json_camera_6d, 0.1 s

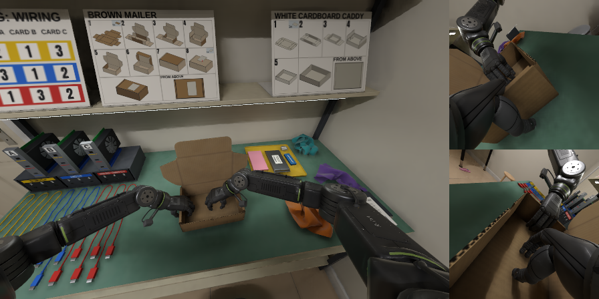R -36 253 653, -5 76 65, -99 2 -10, 30, tips 13 18 105, 18 61 106, 3 61 105, -11 61 102, -23 63 91. L -169 276 631, 5 74 67, -97 19 -14, 29, tips 13 -19 104, 18 -58 104, 3 -63 104, -11 -60 102, -24 -62 92. Base. Head -8 40. Camera 630, 0 -76 -65
{"right": {"position": [-0.036, 0.253, 0.653], "rotation": [0.090, 0.647, -0.757, -0.995, 0.022, -0.100], "gripper": 0.030, "thumb": [0.013, 0.018, 0.105], "index": [0.018, 0.061, 0.106], "middle": [0.003, 0.061, 0.105], "ring": [-0.011, 0.061, 0.102], "little": [-0.023, 0.063, 0.091]}, "left": {"position": [-0.169, 0.276, 0.631], "rotation": [0.229, 0.646, -0.728, -0.972, 0.192, -0.135], "gripper": 0.029, "thumb": [0.013, -0.019, 0.104], "index": [0.018, -0.058, 0.104], "middle": [0.003, -0.063, 0.104], "ring": [-0.011, -0.060, 0.102], "little": [-0.024, -0.062, 0.092]}, "base": [0.000, 0.000, 0.000], "head": [-0.145, 0.703]}

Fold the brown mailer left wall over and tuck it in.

{"right": {"position": [-0.036, 0.258, 0.657], "rotation": [0.090, 0.642, -0.762, -0.995, 0.017, -0.103], "gripper": 0.032, "thumb": [0.015, 0.017, 0.105], "index": [0.018, 0.061, 0.106], "middle": [0.003, 0.061, 0.105], "ring": [-0.011, 0.061, 0.102], "little": [-0.023, 0.063, 0.091]}, "left": {"position": [-0.170, 0.287, 0.639], "rotation": [0.229, 0.626, -0.746, -0.972, 0.188, -0.141], "gripper": 0.045, "thumb": [0.013, -0.012, 0.105], "index": [0.018, -0.071, 0.106], "middle": [0.003, -0.067, 0.105], "ring": [-0.011, -0.060, 0.102], "little": [-0.023, -0.062, 0.091]}, "base": [0.000, 0.000, 0.000], "head": [-0.145, 0.703]}
